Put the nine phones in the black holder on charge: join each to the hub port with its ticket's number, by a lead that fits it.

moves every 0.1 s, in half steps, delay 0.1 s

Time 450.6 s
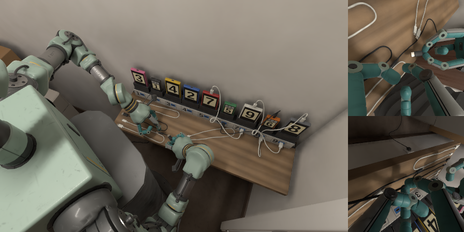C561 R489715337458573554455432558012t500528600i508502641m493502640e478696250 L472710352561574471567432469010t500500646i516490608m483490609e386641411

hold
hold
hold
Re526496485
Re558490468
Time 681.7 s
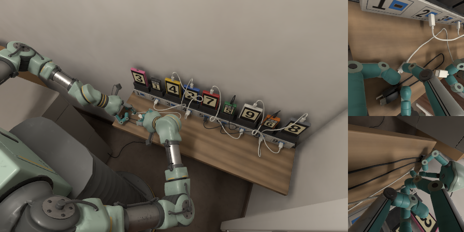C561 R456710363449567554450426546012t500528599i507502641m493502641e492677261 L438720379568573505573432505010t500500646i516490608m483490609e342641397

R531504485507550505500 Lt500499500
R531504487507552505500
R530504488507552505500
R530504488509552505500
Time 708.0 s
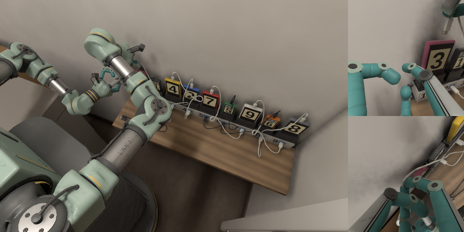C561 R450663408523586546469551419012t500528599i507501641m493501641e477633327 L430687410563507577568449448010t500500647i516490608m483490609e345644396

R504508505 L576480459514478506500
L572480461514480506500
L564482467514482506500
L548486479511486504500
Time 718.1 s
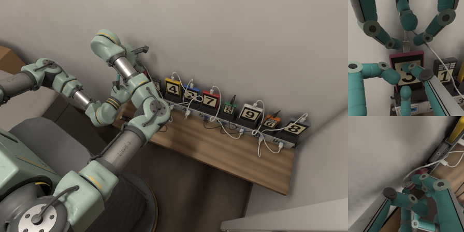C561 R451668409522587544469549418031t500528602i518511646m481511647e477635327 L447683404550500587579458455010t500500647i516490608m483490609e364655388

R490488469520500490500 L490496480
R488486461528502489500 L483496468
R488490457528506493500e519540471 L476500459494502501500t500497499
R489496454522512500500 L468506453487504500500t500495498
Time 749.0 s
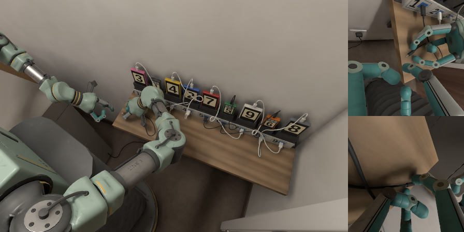C561 R432722378438578510423437512028t500527599i518510647m484509645e489652309 L413713379568573507573432508010t500500647i516490608m483490609e324625399

R504494498498496501500m498501502 L508502498
R506494499498492501500 L518508496500494500500e514524498
R509492500500486500500 L529514495500490500500e522536496
R510492502500484500500 L538520495500486500500e530542497
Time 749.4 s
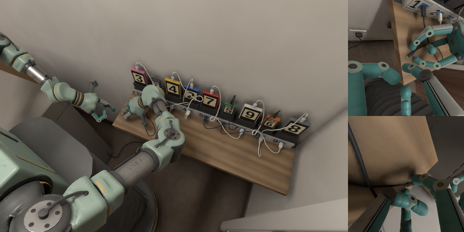C561 R433722379437578507423437509030t500528602i518510647m482510647e487652310 L415714379568573509572432510010t500500647i516490608m483490609e326628399

R510490502500486500500 L540522496503486501500
R507492501500490500500 L537522498503486501500
L527520496
L516518497500494500500
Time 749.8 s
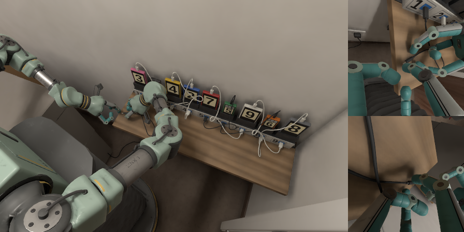C561 R434721379437578503422437504031t500528602i518510647m482510647e486651312 L421718379567573514572432515010t500500647i516490608m483490609e332634398

L504514498500496500500
L498510496
L495508498
L495506498
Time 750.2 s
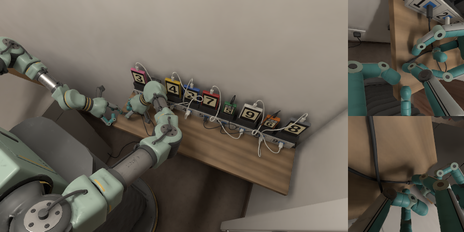C561 R434721379437578502422437504030t500528602i518510647m482510647e486651313 L421720379566573515572432516010t500500647i516490608m483490609e332636398

hold
hold
L499502498t500500499
hold
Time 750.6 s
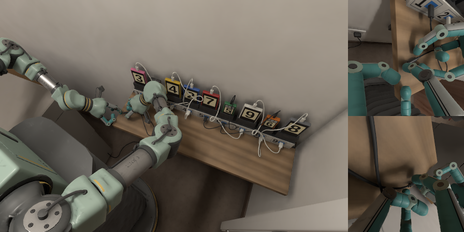C561 R434721379437578502422437504031t500528602i518510647m482510647e485651313 L421721379567573515571432516010t500501647i516490608m483490609e332637398

Lt500499499
hold
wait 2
R500498500
Lt500498499
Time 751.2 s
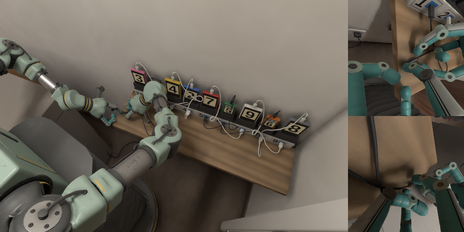C561 R434721379437578502422437504031t500528602i518510647m482510647e485651313 L421721379567573515571432516010t500501647i516490608m483490609e332637398

R501498502
R500496500
Lt500498500
Lt500498500
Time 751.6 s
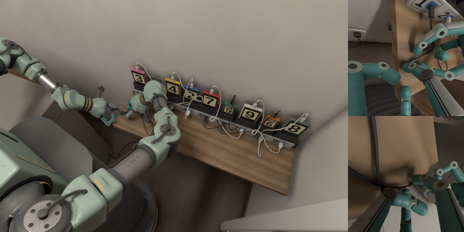C561 R434721380437578502422437504030t500528602i518510647m482510647e485651313 L421721379567573515571432516010t500500647i516490608m483490609e332637398

hold
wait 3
Ri497498500m503498500
Ri489494495m511494495
Ri488493494m512493494
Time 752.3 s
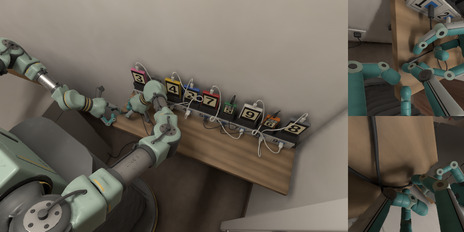C561 R434721380437578502422437504025t500528602i515508646m485508646e485651313 L421721379567573515571432516010t500499647i516490608m483490609e332636398

Ri488493493m512493493
Ri489493492m511494492
Ri489494493m511494493 Lt500499499
R501498497i488495492m511495492 Lt500500499
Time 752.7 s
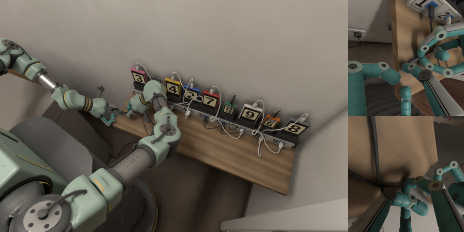C561 R434721380437578502422437504013t500528602i507501640m492501641e485651313 L421721379566573515572432516011t500499646i516490608m483490609e332637398

Rt500500498i487498492m513498492 Lt500501500
Rt500499497i485501492
Lt500501501
Ri485502492
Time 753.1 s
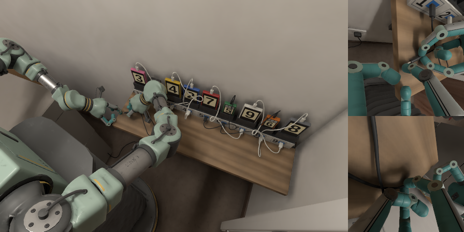C561 R434721380437578502422437504012t500527599i507501640m492501640e485651313 L421721379566573515572432516010t500500646i516490608m483490609e332637398

Ri485501492
hold
Rt500501501
L498496496
L496494495
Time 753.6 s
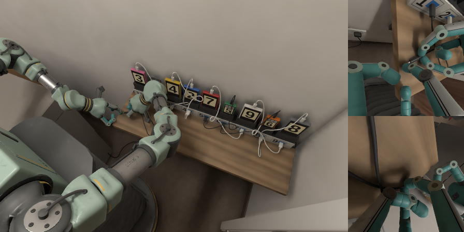C561 R434721380437578502422437504012t500528600i507501640m492501640e485651313 L421721379566573515572432516010t500500647i516490608m483490609e332637398

L491486495
R500494496 L484476494
R500490496 L474464492
R501486497 L466450490
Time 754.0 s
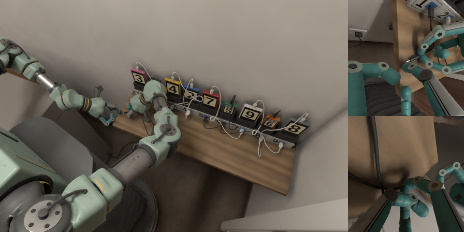C561 R434721380437578502422437504013t500528600i507501640m492501640e485651313 L418718379566573515572432516010t500500647i516490608m483490609e329635398

R501480497 L463446489
R501472497 L466452490
R500468496 L476464492
R500468496
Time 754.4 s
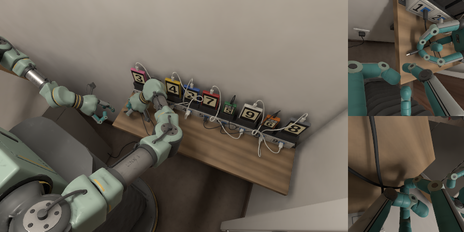C561 R434718380437578503422437504013t500528600i507501640m492501640e487649313 L413711377566573515572432516010t500500647i516490608m483490609e323630398

R500472496e509482505
R501478497 L498496496
R501484497
hold
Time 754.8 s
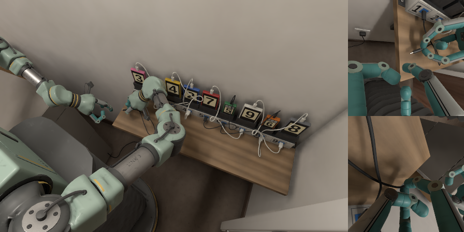C561 R434714380437578502422437504012t500528600i507501640m492501640e489647313 L412710377566573515572432516010t500500647i516490608m483490609e322629398

hold
hold
hold
R498484492
R495470485
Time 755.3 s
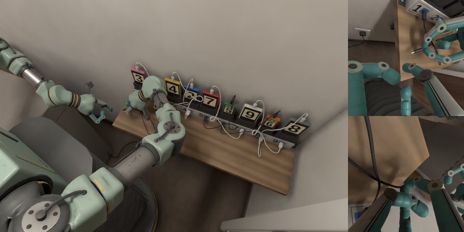C561 R434714380437578502422437504013t500528600i507501640m492501640e489646313 L412710377566573515572432516010t500500647i516490608m483490609e322629398

R494448478503496496500 L501496497
R498434477505492493500
R506430484510484484500
R516434492514478478500
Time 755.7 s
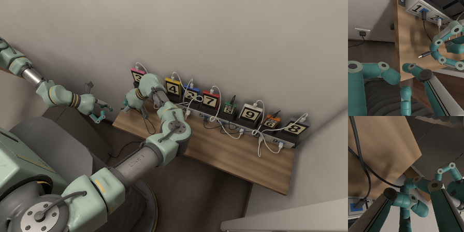C561 R434705377440580502420440499012t500528600i507501640m492501640e494641311 L412710377566573515572432516010t500500647i516490608m483490609e322629398

R523444502516472472500
R529450508518470469500
R530454512520468468500
R532454511519468466500e500440522
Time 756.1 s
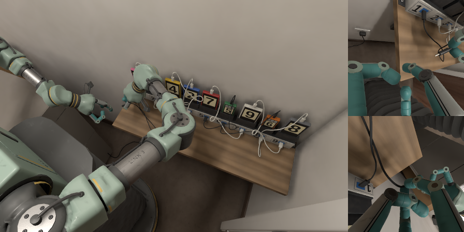C561 R438697378453588502413455481012t500528600i507501640m492501640e496632314 L412710377566573515572432516010t500500647i516490608m483490609e322629398

R533454513519468466500e499440521
R533454513519468466500 L502496495
R533454513519468466500 L507490492504500498500
R532454511520468468500 L518482487509498496500
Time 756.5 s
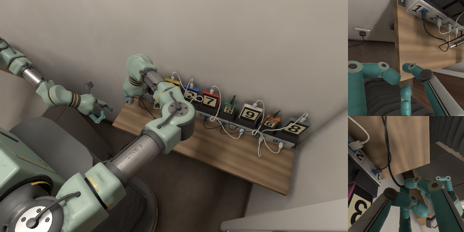C561 R444690381470595505412474461013t500528600i507501640m492501640e496622317 L412710377566573515571432516010t500500647i516490608m483490609e322629398

R532456511522468467500 L538466477517496490500
R532456511522468467500 L556450469524492486500
R533456513521468465500 L571438459531490481500
R535456512519468466500 L580428455536490478500
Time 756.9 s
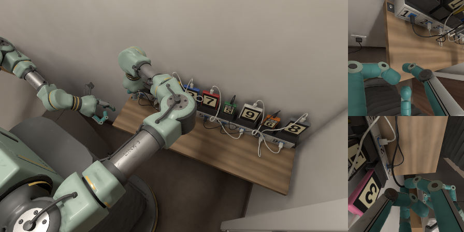C561 R450684383487598513417496444012t500528600i506501640m492501640e497615318 L420703374570566525566426510010t500500647i516490608m483490609e328635398

R532456511519468466500 L588428457540490476500
R532456511519468466500 L592428465540488476500
R532458511519468466500 L599436479540488476500
R532458511522468467500 L605444492540488476500e611556468
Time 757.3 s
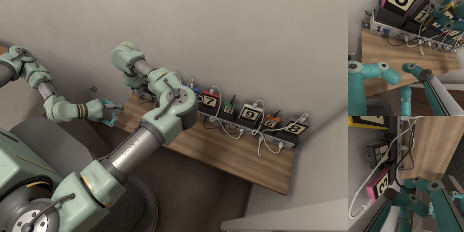C561 R456677386502597522430517430013t500528600i506501640m492501640e497609318 L435692368576550542556417497010t500500647i516490608m483490609e344648394

R534458510522468467500 L612452506541488476500e610542469
R534456510522468467500 L616458515540488476500e608530470
R534458510519468466500 L612464519538488477500e600520472
R533462513519470466500 L601468520535490481500
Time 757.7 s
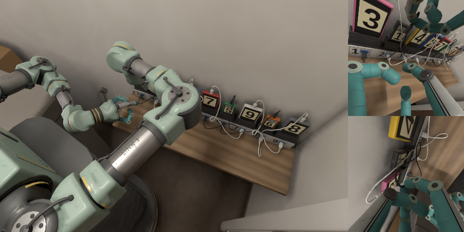C561 R462670389514593535449537423012t500528600i506501640m492501640e499605316 L453685371578529556546413481010t500500647i516490608m483490609e362654389

R532472520517474472500 L579472517528492484500
R528484526516478477500 L557478512521494488500
R525498528510484484500 L532486507
R519506526
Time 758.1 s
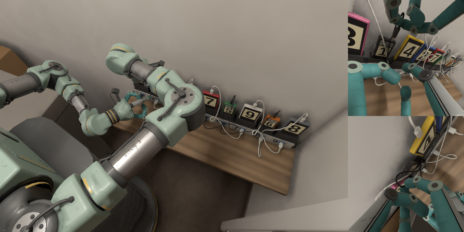C561 R467667393521587545466550421012t500528600i506501640m492501640e501605315 L464681374577515562540413471010t500500647i516490608m483490609e371655386

R510506517
hold
hold
R499498498
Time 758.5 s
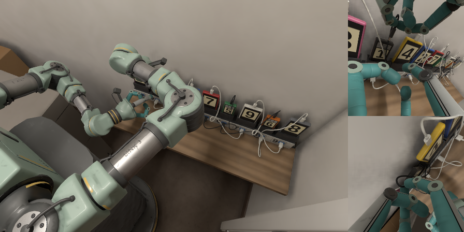C561 R468668395522586546468551421012t500528600i506501640m492501640e500607315 L465681374577515562540413471010t500500647i516490608m483490609e372655385

R499498498
hold
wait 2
R496498500 L497498499
hold
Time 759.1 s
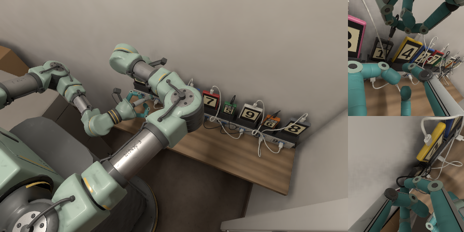C561 R468668396522586547468551421012t500528600i506501640m492501640e500607315 L465681374577515562540413471010t500500647i516490608m483490609e372655385

hold
hold
R498496496
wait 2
R502498504501500497500 L486496502499502503500
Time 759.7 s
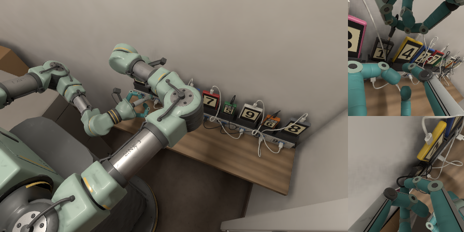C561 R468668396522586547468551421012t500528600i506501640m492501640e500607315 L465681374577515562540413471010t500500647i516490608m483490609e372655386

R505498511 L471496509498504505500
R508502516503500496500 L443494521497506508500
R509504518503500496500 L422492531494508512500
R507506514 L405492542492510515500
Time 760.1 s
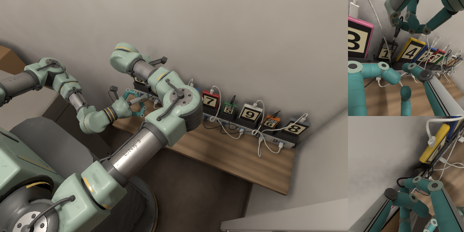C561 R469669398524585547469553421012t500528600i506501640m492501640e499608316 L458681377578519560543414471010t500500647i516490608m483490609e364652390

R503506507 L399496549491512518500e397414558
R501502502 L415512559490514520500
L441530566491516522500
L475548572489516523500
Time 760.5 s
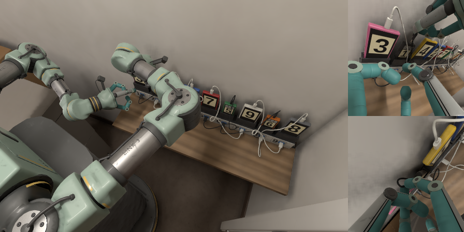C561 R470670399524585548469553421012t500528600i506501640m492501640e499609317 L444683386580530552549418472010t500500647i516490608m483490609e349638398

L499556572491514522500
L509550560491512518500
L510538544494508514500
L508522525
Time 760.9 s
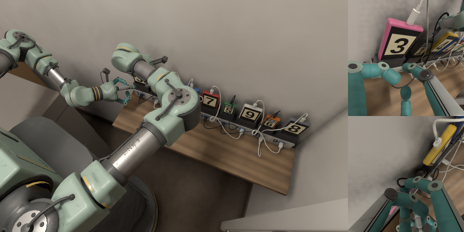C561 R470670399524585548469553421012t500528600i506501640m492501640e499609317 L444692396579541545556422472010t500500647i516490608m483490609e347630401

hold
hold
hold
hold
hold
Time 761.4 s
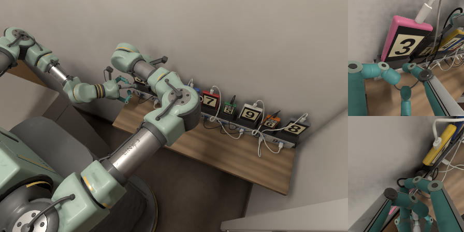C561 R470670399524585548469553421012t500528600i506501640m492501640e499609317 L444693398579543544557423472010t500500647i516490608m483490609e348629401

hold
R503498496 L500496496
hold
hold
hold
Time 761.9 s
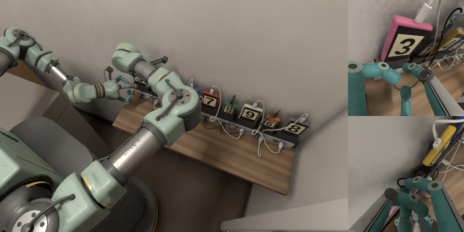C561 R470670399524585548469553421012t500528600i506501640m492501640e499609316 L445693398579543544557423472010t500500647i516490608m483490609e348629401

hold
R498498496 L501498497
R498500496
R498502496
R499502498
hold
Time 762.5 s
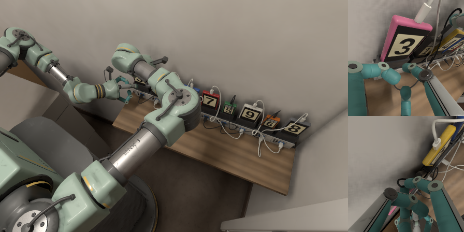C561 R470671399524585548469553421013t500528600i506501640m492501640e499609316 L445693398579543544557423472010t500500647i516490608m483490609e348629401

hold
hold
R498500496
hold
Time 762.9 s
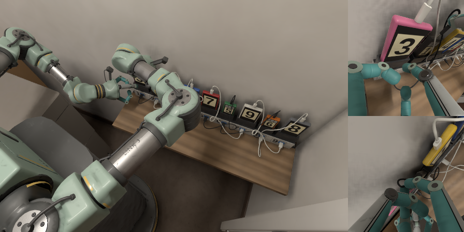C561 R470671399524585548469553421012t500528600i506501640m492501640e499609317 L445693398579543544557423472010t500500647i516490608m483490609e348629401

R498502496
R501504497
R501506497
R501508497
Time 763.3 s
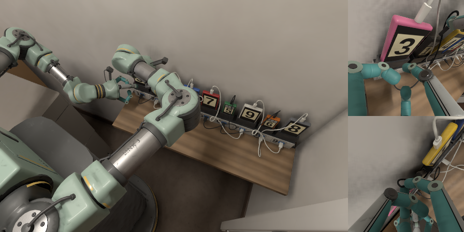C561 R470672400524585548469553421012t500528600i506501640m492501640e499610317 L445693398579543544557423472010t500500647i516490608m483490609e348629401

R500510496
R500512496t500500501
R500512496t500500502
R500510496t500500501
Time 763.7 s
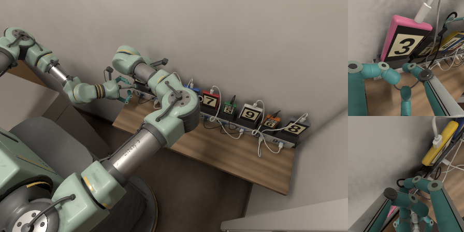C561 R470673399524584548469554421012t500528601i506500639m492500640e499611317 L445693398579543544557423472010t500500647i516490608m483490609e348629401

Rt500499498m513500494
Ri486503494
R500506496
hold
hold
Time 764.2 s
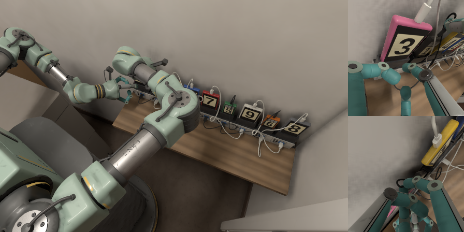C561 R470673399524584548469554421012t500527599i506499639m492499640e499611317 L445693398579543544557423472010t500500647i516490608m483490609e348629401

R500508496
R500510496
R500516496
R499520494
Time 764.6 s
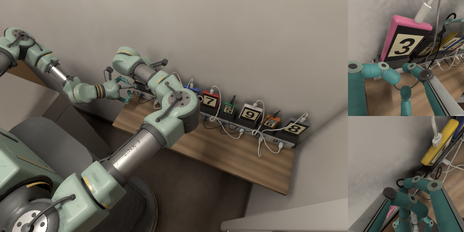C561 R470673399524584548469554422012t500527599i506499639m492499639e499612317 L445693398579543544557423472010t500500647i516490608m483490609e348629401

R499524494
R499528494
R501532493
R500534491
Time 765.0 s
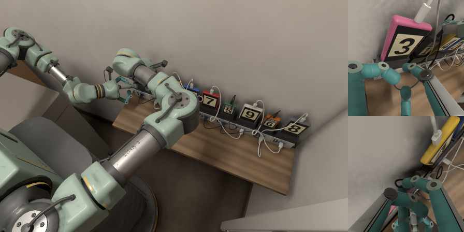C561 R469675399524584549469554422013t500527599i506496637m491496638e498613317 L444693397579543544557423472010t500500647i516490608m483490609e348629401

R500536491
R500534491
hold
R502524495t500501501i489508498
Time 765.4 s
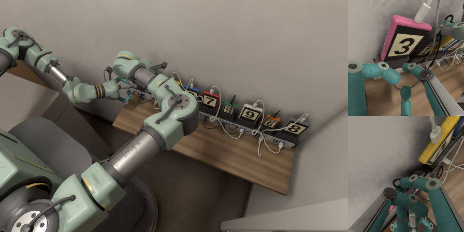C561 R469676399525583549469555422016t500527599i506492635m491492636e498614316 L444693397579543544557423472010t500500647i516490608m483490609e348629401

R503516496t500501502
R504506498m512507498
R504498498
R504492498
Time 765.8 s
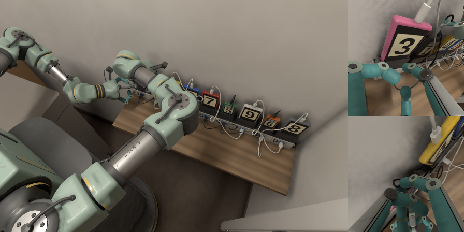C561 R469676399524584549469554422016t500528601i506493636m492493637e498613316 L445693398579543544557423472010t500500647i516490608m483490609e348629401

R504490498
R502492499t500499498
R501494497i488505496
Rm513502495
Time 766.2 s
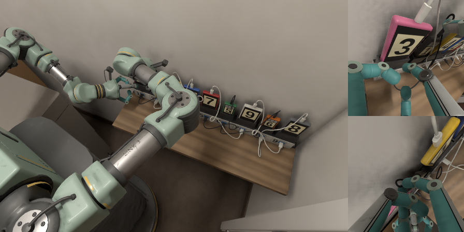C561 R470674400524584548469553421012t500527599i506497638m492498639e498612317 L445693398579543544557423472010t500500647i516490608m483490609e348629401

Rm513502495
Rt500501501i487504495
Rt500501502m514502495
hold
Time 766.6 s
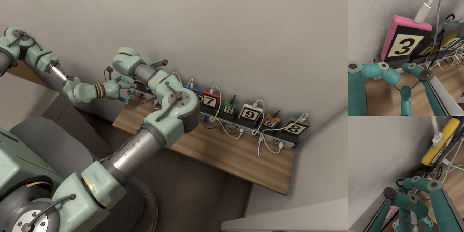C561 R470674399524584548469554421012t500528600i506499639m492499640e498612317 L445693398579543544557423472010t500500647i516490608m483490609e348629401

hold
R500506496
R502510495
R502514495
R501518493
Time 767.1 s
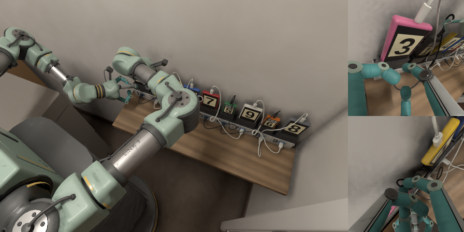C561 R470674399524584548469554422013t500528601i507499639m492499640e498612317 L445693398579543544557423472010t500500647i516490608m483490609e348629401

R501524493
R501528493t500500499i487505495m513503495
R500532491i488507497m512506497
R500534491t500500501i488509498
